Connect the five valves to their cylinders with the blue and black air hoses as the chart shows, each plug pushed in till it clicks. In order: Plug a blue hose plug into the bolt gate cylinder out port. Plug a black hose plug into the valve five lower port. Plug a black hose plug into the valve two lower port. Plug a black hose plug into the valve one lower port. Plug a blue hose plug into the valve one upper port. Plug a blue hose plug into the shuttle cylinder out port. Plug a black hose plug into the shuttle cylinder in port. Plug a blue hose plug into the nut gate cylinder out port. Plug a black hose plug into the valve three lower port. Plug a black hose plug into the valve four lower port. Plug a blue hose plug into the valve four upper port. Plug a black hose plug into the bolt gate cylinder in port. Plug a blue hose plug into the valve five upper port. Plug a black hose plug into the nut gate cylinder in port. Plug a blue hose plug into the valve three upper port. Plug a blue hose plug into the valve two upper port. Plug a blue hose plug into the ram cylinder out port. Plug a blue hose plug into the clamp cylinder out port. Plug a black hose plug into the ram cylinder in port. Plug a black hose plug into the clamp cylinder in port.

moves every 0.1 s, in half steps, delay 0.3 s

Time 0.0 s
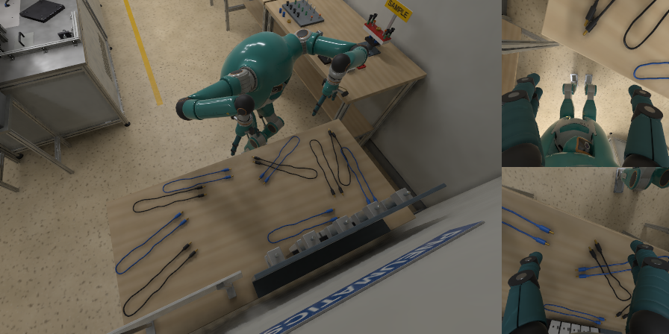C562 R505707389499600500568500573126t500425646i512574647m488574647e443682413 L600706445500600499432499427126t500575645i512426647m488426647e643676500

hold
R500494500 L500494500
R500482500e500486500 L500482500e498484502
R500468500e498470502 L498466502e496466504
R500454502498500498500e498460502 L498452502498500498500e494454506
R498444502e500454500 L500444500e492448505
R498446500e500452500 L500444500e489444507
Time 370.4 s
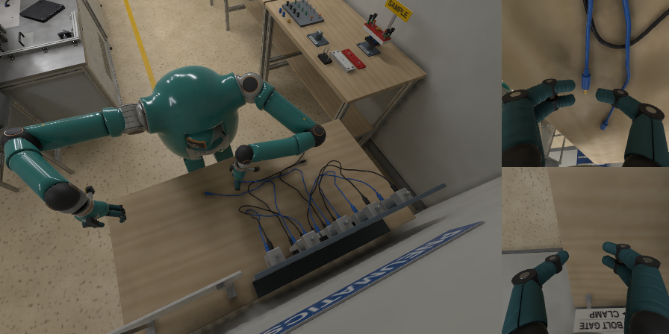C562 R388698298500600500592500540050t500466646i512533647m488533647e332648346 L495735355483599500504501400026t500522629i512479631m488479630e575683382

L506510500
L502510500
L500510500
L500510500
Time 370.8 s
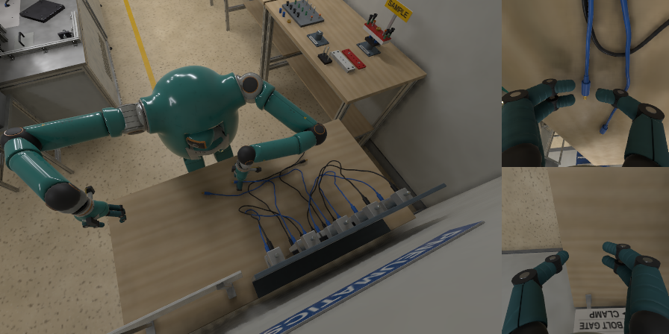C562 R388698298500600500592500540050t500466646i512533647m488533647e332648346 L497736355483599500505501400026t500522629i512479631m488479630e576683384

L500510500
L500512500
L500512500
L500510500
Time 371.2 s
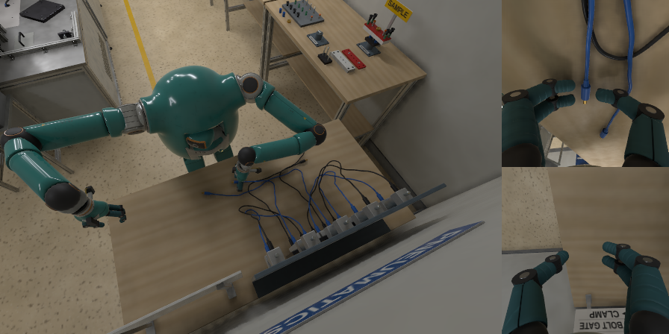C562 R388698298500600500592500540050t500466646i512533647m488533647e332648346 L497738355483599500505501400026t500522629i512479631m488479630e576684385

L500510500
L500510500
L500498500
hold
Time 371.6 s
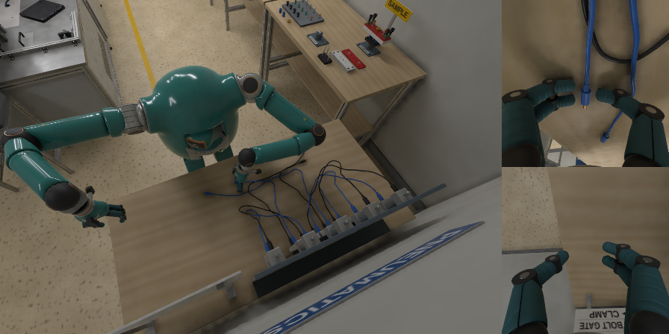C562 R388698298500600500592500540050t500466646i512533647m488533647e332648346 L497740355483599500505501400026t500522629i512479630m488479630e576686385

hold
hold
hold
hold
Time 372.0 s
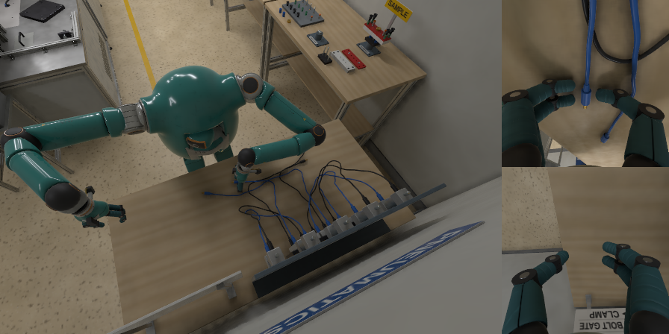C562 R388698298500600500592500540050t500466646i512533647m488533647e332648346 L497740355483599500505501400026t500522629i512479630m488479630e576686385

Lt500495500i500505500m500505500
hold
Lt500495500i500505500m500505500
Li500505500m500505500
Lt500498500i500505500m500505500
Lt500498500i500505500m500505500
Lt500497500i500505500m500505500
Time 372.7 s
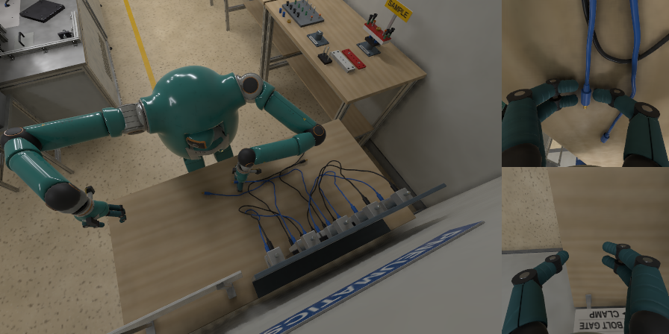C562 R388698298500600500592500540050t500466646i512533647m488533647e332648346 L497740355483599500505501400017t500518629i512483630m488483630e576686385

Lt500496500i500505500m500505500
Lt500501500i500505500m500499500
Lt500498498i500502498m500503498
Lt500492495i500505496m500507496
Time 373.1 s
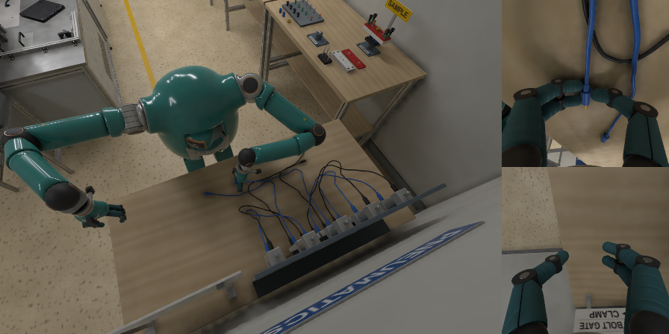C562 R388698298500600500592500540050t500466646i512533647m488533647e332648346 L497740355483599500505501400009t500515629i512489631m488488631e576686385

L500502500t500486492i500508494m500511494
Lt500485492i500511494m500512494
L500496500
L500482500t500486491m500513493
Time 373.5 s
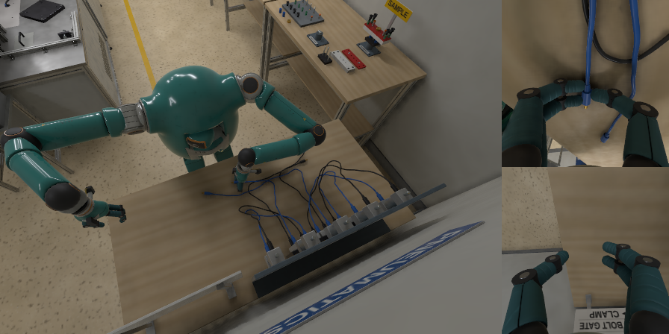C562 R388698298500600500592500540050t500466646i512533647m488533647e332648346 L497740355483599500505501400007t500515629i512491630m488490630e576686385

L500464500t500486491i500512494
L500442500t500485491
L500424500502498500500
L502408498500488500500
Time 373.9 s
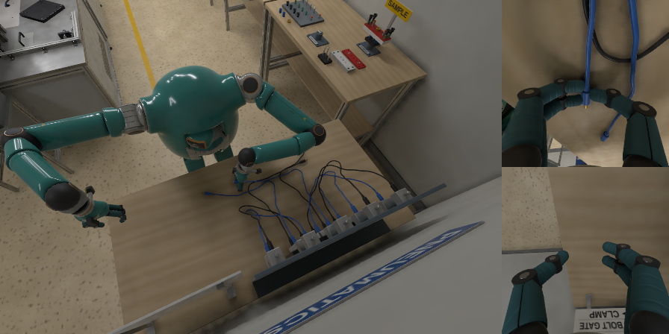C562 R388698298500600500592500540050t500466646i512533647m488533647e332648346 L497739355483599500505501400006t500514629i512492630m488489631e576685385

L504400494500474500500
L509390489500462500500
L517384479502452500500
L528388466502444500500
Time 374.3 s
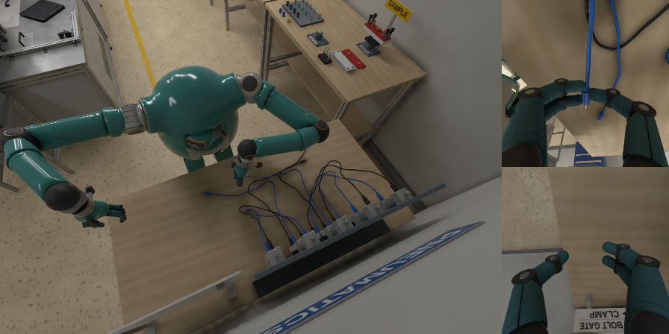C562 R388698298500600500592500540050t500466646i512533647m488533647e332648346 L497723355483599499508501400005t500513630i512492631m488489631e577676383

L539398452500438500500
L550412439500436498500
L559426430500434498500e499450510
L565440422500434500500e497458508
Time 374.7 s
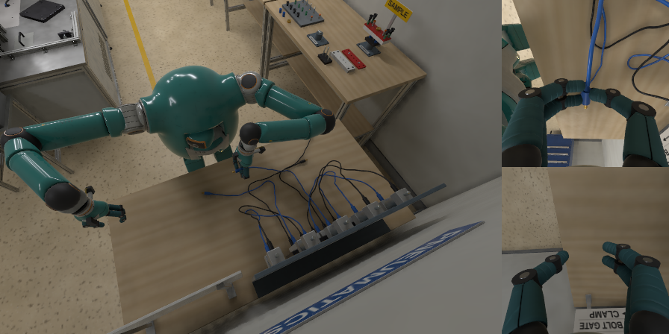C562 R388698298500600500592500540050t500466646i512533647m488533647e332648346 L501699350484599494541501409005t500513630i512492631m488489631e577661383

L567446420500434500500
L567452420500434498500
L568454416500434498500
L570464412500434498500
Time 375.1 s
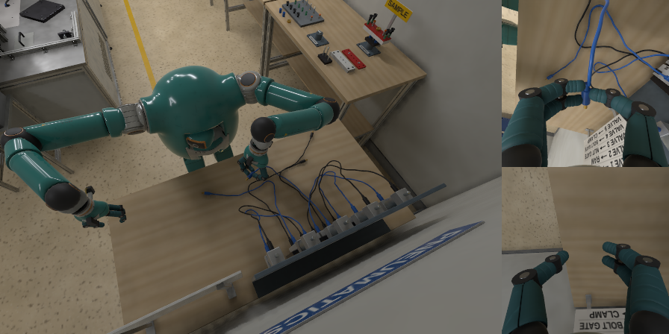C562 R388698298500600500592500540050t500466646i512533647m488533647e332648346 L513682336489599487579501439005t500513630i512492631m488489631e577650385

L572482413498434498500
L567522418498438498500
L559558428498444498500t500485490m500514492e487516479
L546578443498454498500
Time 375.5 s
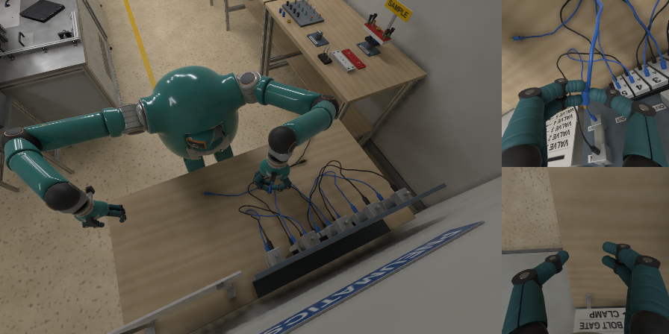C562 R388698298500600500592500540050t500466646i512533647m488533647e332648346 L528673318496599485599501484005t500513630i512492631m488489631e573644381

L533578454498462498500
L525570458500472498500
L521550457500482498500
L519532461498490498500
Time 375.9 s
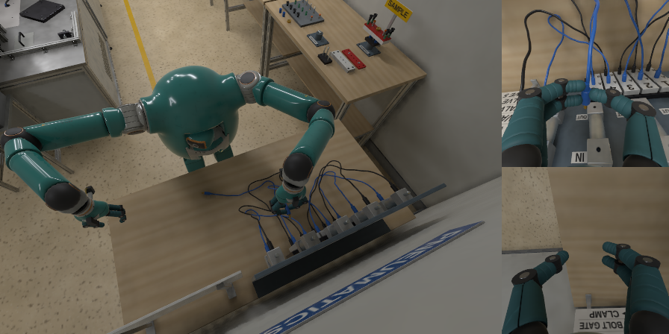C562 R388698298500600500592500540050t500466646i512533647m488533647e332648346 L541681303503599484597501526005t500513630i512492631m488489631e570647377

L514516469
L507508484
L502502496
hold
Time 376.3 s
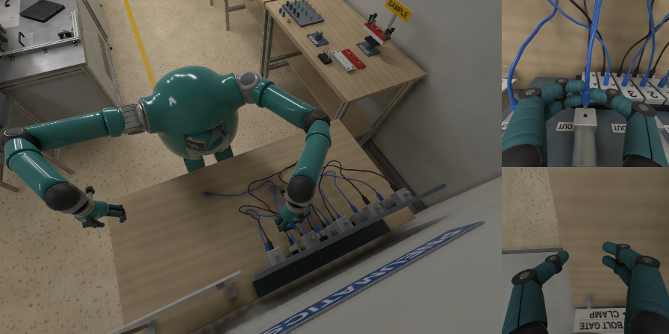C562 R388698298500600500592500540050t500466646i512533647m488533647e332648346 L547693293507599485591500541005t500513630i512492631m488489631e566653371

hold
hold
hold
hold
L500500498
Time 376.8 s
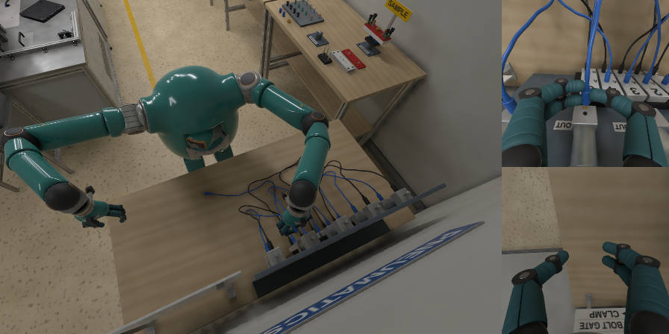C562 R388698298500600500592500540050t500466646i512533647m488533647e332648346 L547694292507599485591500541005t500513630i512492631m488489631e566653371

L502498496500502500500
L503494492
L503492492500502500500
L505494492
L505500492
L505506492
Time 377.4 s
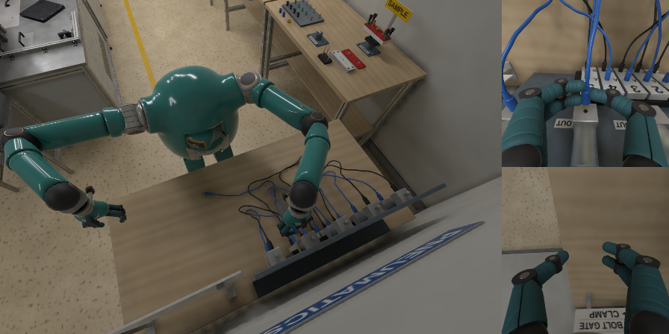C562 R388698298500600500592500540050t500466646i512533647m488533647e332648346 L548693291507599485592500540005t500513630i512492631m488489631e565653370

L505506492
L503504492
L503502490
L505502488
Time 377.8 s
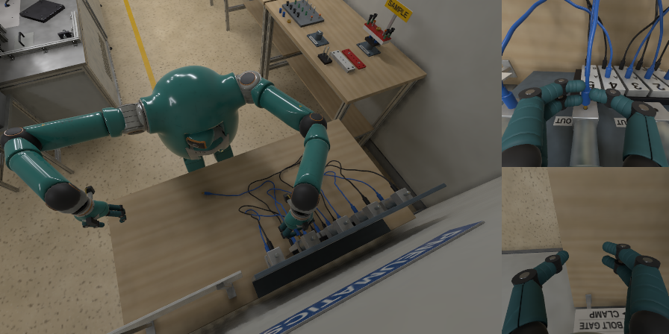C562 R388698298500600500592500540050t500466646i512533647m488533647e332648346 L549693289507599485592500539005t500513630i512492631m488489631e564653369

L507500486
L507500486
L507500484
L507502482
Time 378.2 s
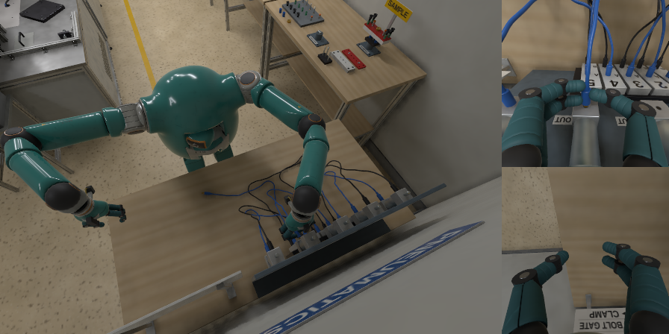C562 R388698299500600500592500540050t500466646i512533647m488533647e332648346 L549693288507599485592500539005t500513630i512492631m488490631e563653368

L507502482
L509502483
L509502479
L502502496500500500500
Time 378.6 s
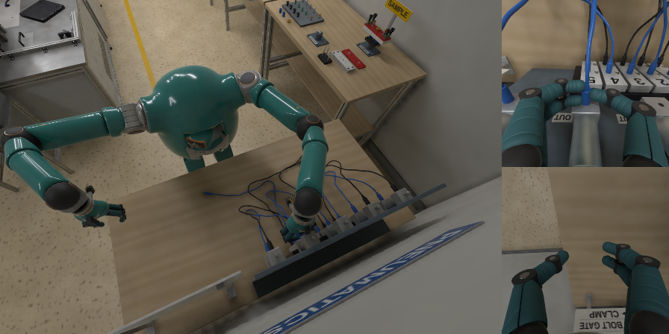C562 R388698299500600500592500540050t500466646i512533647m488533647e332648346 L550693286507599485592500539005t500513630i512492631m488490631e561653366

hold
L500504496500500500500
hold
hold
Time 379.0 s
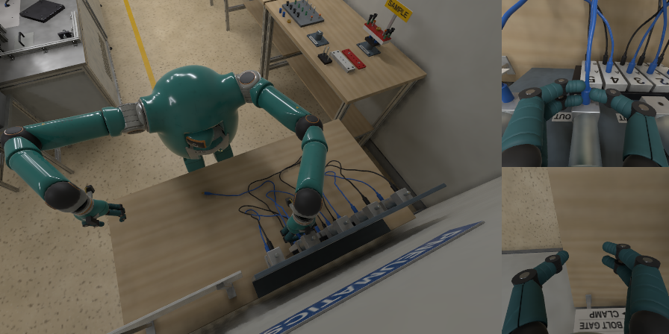C562 R388698299500600500592500540050t500466646i512533647m488533647e332648346 L550693286507599485592500539005t500513630i512492631m488490631e560653366

hold
L500502498
L498502502
hold
L498502502
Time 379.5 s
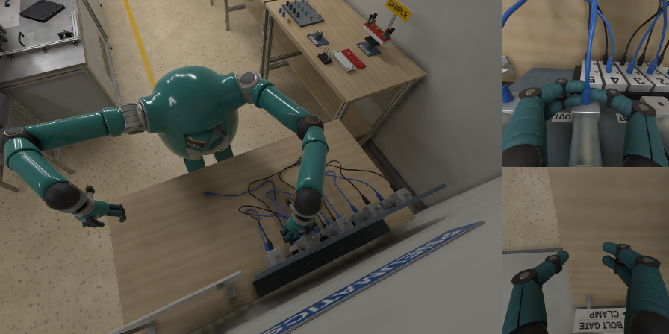C562 R388698299500600500592500540050t500466646i512533647m488533647e332648346 L550693286507599485592500539005t500513630i512492631m488490631e561653366

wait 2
Lt500487491i500510494m500512493
L500502500t500495496i500501497m500503496
Lt500505499i500491499m500493499
L498496502t500509501i500489500m500490500
L495476508t500510502i500487501m500489501
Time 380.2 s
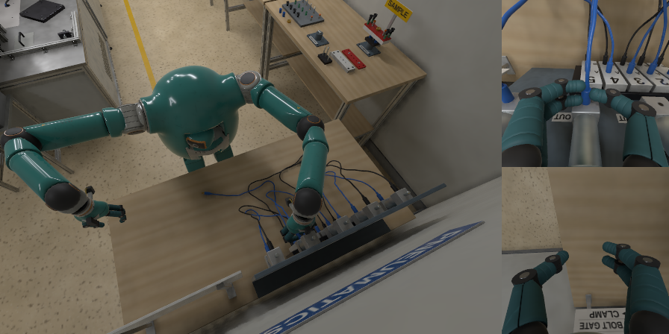C562 R388698298500600500592500540050t500466646i512533647m488533647e332648346 L550693286507599485592500539005t500513630i512492631m488490631e561653367

L491452513500502500500t500506501i500493501m500494501
L478432523500510500500t500501499m500498500
L464420532500522500500
L447410537500534500500
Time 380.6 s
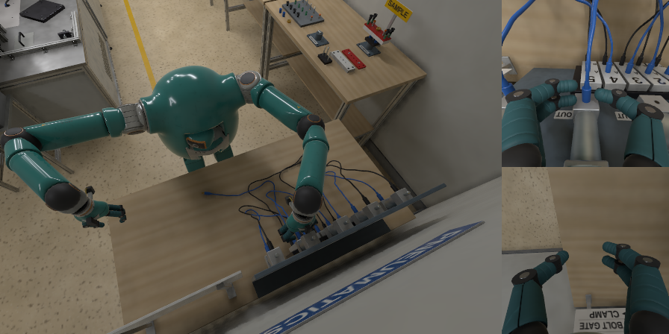C562 R388698298500600500592500540050t500466646i512533647m488533647e332648346 L549690287507599485592500539025t500522630i512480631m488480631e561652367

L435408540500544500500e493450512
L421430547500552500500e497448516
L412464554502556500500e503468516
L410516556502558500500e513506509
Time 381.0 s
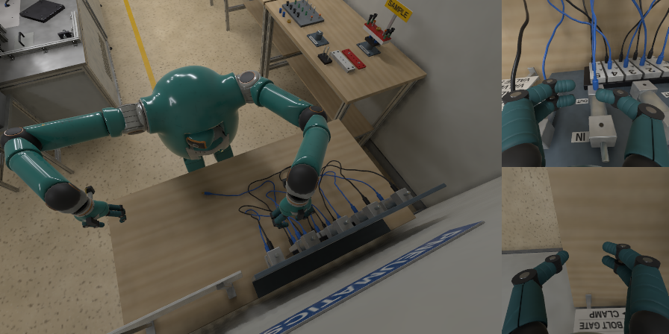C562 R388698298500600500592500540050t500466646i512533647m488533647e332648346 L538670295503599483599500516026t500522629i512479631m488479631e561642370

L410556552502562502500e518532503
L415582551502564502500
L415580551500566502500
L414584553502568500500
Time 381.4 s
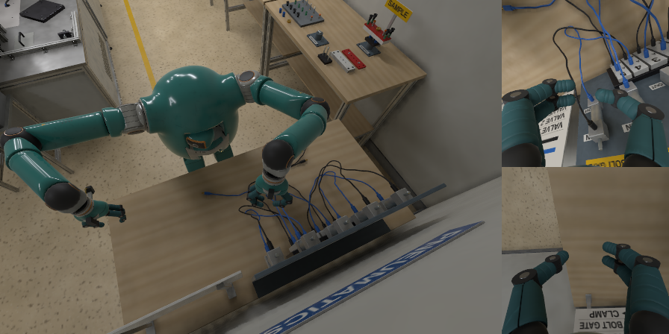C562 R388698298500600500592500540050t500466646i512533647m488533647e332648346 L521669306498599483598499479026t500522629i512479631m488479631e562638372

L415584551502568500500
L415584551502566502500
L417584551502564502500e481548477
L417582551500564502500e472546472
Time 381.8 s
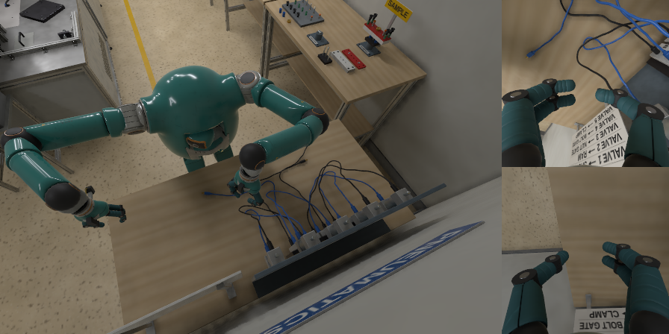C562 R388698298500600500592500540050t500466646i512533647m488533647e332648346 L503686317490599487576499434026t500522629i512479631m488479631e565648370

L415582549500560502500e466548470
L417582549500556500500
L419578549500552500500
L427574543502544500500
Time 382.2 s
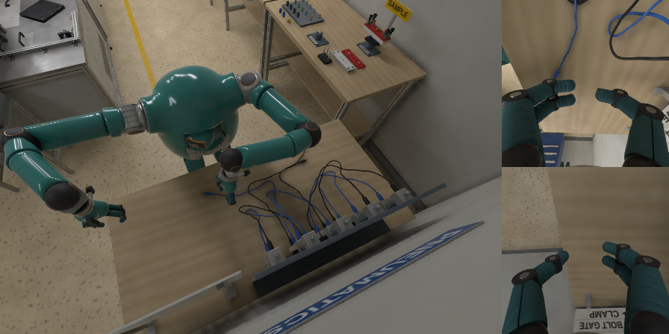C562 R388698298500600500592500540050t500466646i512533647m488533647e332648346 L484704327485599494537500407026t500522629i512479631m488479631e560659365

L437570538502536502500
L452562529500526502500
L465556522500518500500
L481548511500510500500
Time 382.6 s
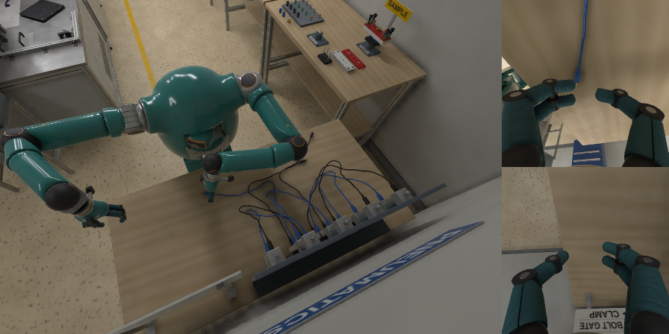C562 R388698298500600500592500540050t500466646i512533647m488533647e332648346 L468721337484599500501500400026t500522629i512479631m488479631e550669358

L492538503
L500522502
hold
L500500500
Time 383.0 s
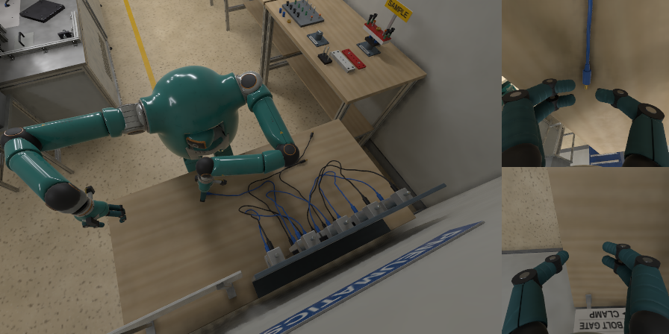C562 R388698298500600500592500540050t500466646i512533647m488533647e332648346 L461733341484599502490501401026t500522629i512479631m488479631e544678356

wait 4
L502502498
L506504498
L510506497
L510506497
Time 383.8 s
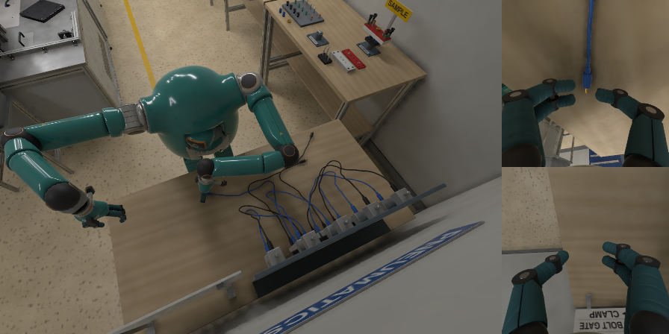C562 R388698298500600500592500540050t500466646i512533647m488533647e332648346 L461734341483599502490500401026t500522629i512479631m488479631e544679356

L510506497
L508508499500498500500
L504510500
L500510500
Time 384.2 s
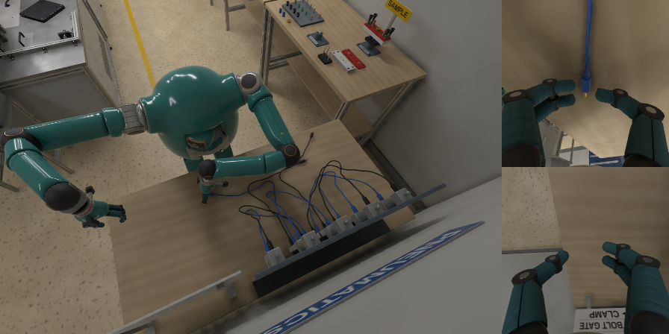C562 R388698298500600500592500540050t500466646i512533647m488533647e332648346 L463735341483599502490500401026t500522629i512479631m488479631e546679357

L500510500
L500510500
L500512500
L500512500
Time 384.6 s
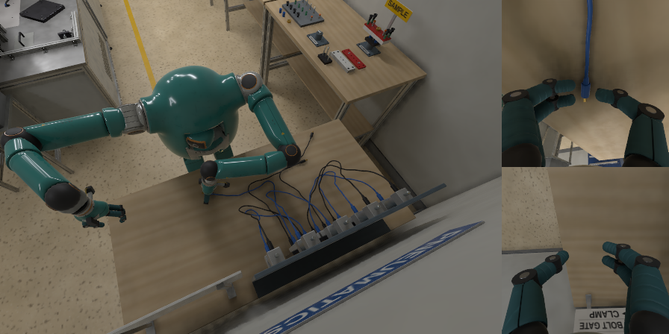C562 R388698298500600500592500540050t500466646i512533647m488533647e332648346 L464737340483599502491500400026t500522629i512479631m488479631e547680358

L500510500
L500510500
L500510500
L500500500
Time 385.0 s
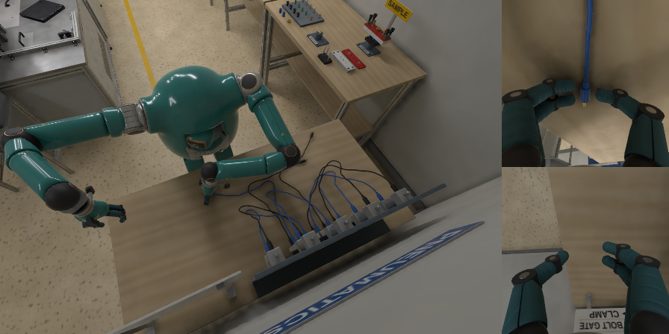C562 R388698298500600500592500540050t500466646i512533647m488533647e332648346 L464740340483599502491500400026t500522629i512479631m488479631e546682358

hold
hold
hold
hold
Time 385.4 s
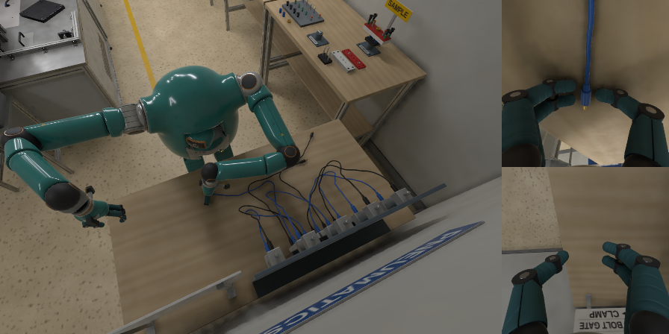C562 R388698298500600500592500540050t500466646i512533647m488533647e332648346 L464740341484599502491501400025t500522629i512479630m488479631e546683358

hold
Lt500497501i500501501m500502500
Lt500494500i500505500m500505500
Lm500505500
Lt500496500i500505500m500505500
Li500505500m500505500
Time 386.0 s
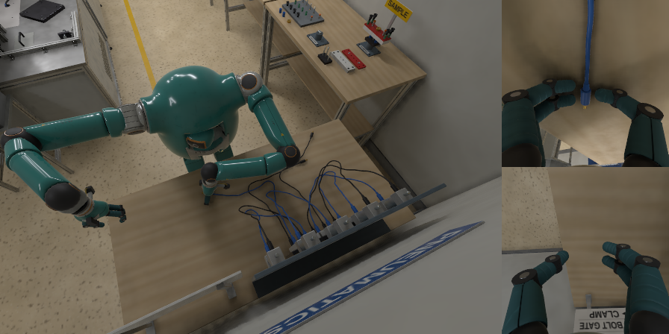C562 R388698298500600500592500540050t500466646i512533647m488533647e332648346 L464740340484599502491500400021t500519630i512480631m488481631e546682358

Lt500498500i500505500m500505500
Lt500497500i500505500m500505500
Lt500496500i500505500m500505500
Lt500501500i500505500m500500499
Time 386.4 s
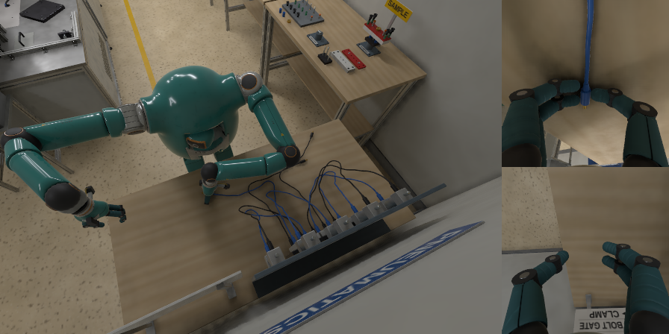C562 R388698298500600500592500540050t500466646i512533647m488533647e332648346 L464740340483599502491500400011t500516630i512487630m488487631e546682358

Lt500499499i500501500m500502499
Lt500493495i500504497m500506496
Lt500487492i500507495m500510495
Lt500485491i500511493m500513493
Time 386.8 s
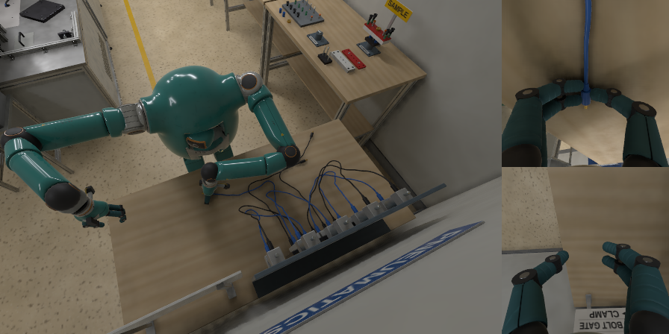C562 R388698298500600500592500540050t500466646i512533647m488533647e332648346 L464740340483599502491500400009t500515630i512490631m488488631e546682358

hold
hold
L502488500i500511494
L504472500t500486491
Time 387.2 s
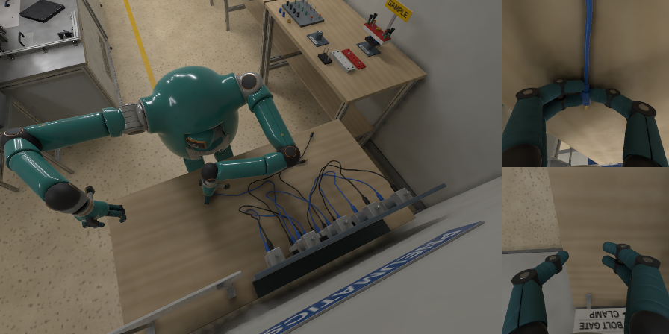C562 R388698298500600500592500540050t500466646i512533647m488533647e332648346 L464740340483599502491500400006t500513629i512491630m488489630e546682358

L520454501500496500500
L542442507500490500500
L566434508500478500500
L583430511500466500500
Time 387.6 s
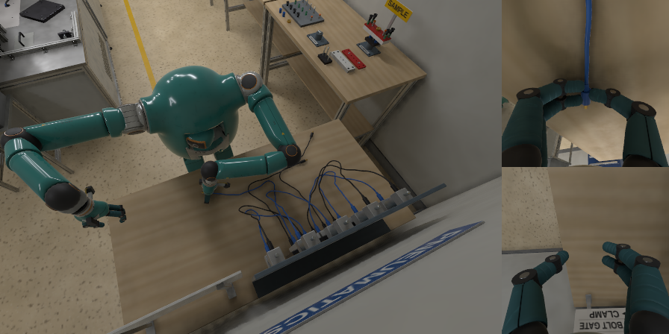C562 R388698298500600500592500540050t500466646i512533647m488533647e332648346 L465736340483599502491500400006t500513629i512491630m488489631e547681358

L595428514500458500500
L601428517502452500500
L605430519502448500500
L605434521502444498500
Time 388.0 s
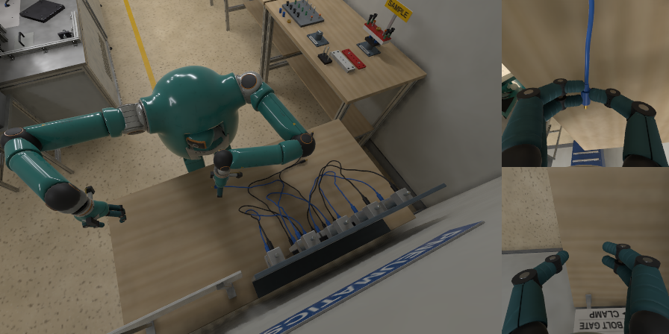C562 R388698298500600500592500540050t500466646i512533647m488533647e332648346 L480722342483599498510500401006t500513629i512491630m488489631e559673364

L605438525502442498500
L604440527500440500500e559446608
L608444529500438500500
L610444527502436498500
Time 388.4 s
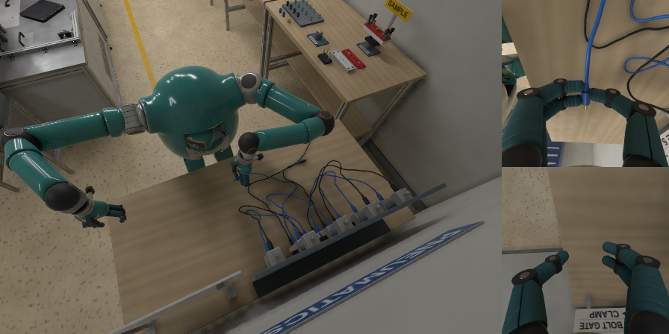C562 R388698298500600500592500540050t500466646i512533647m488533647e332648346 L505705347486599491553500415005t500513629i512491630m488489631e579660387

L611448515502436498500
L612450499500436500500
L610456477500438500500
L607464453502440498500
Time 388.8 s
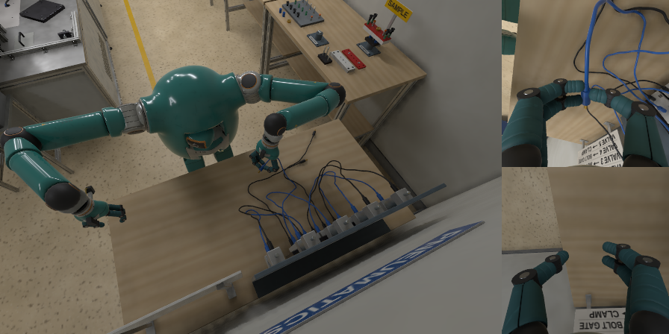C562 R388698298500600500592500540050t500466646i512533647m488533647e332648346 L526695353490599486583500444005t500513629i512491630m488489631e587652406

L597476428502442498500
L586490411500444498500e491502449
L573506401500448498500e486506433
L559516392498452498500
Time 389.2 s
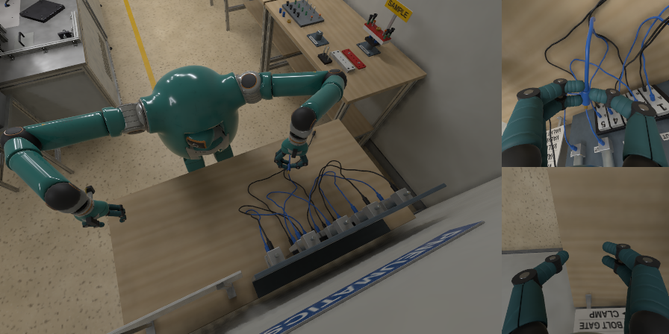C562 R388698298500600500592500540050t500466646i512533647m488533647e332648346 L549686346497599484599501487005t500513629i512491630m488489631e589648418

L549522393498458498500
L541528400500466498500
L532524414498478498500
L527522428498488496500
